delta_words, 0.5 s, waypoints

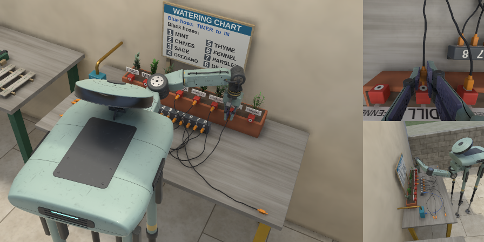R 315 1186 1348, 0 100 0, -91 0 41, 13. Base. Camera 1320, 4 67 74, 100 -6 0

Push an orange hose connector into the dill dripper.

R right 1 tipaway 0 close 13
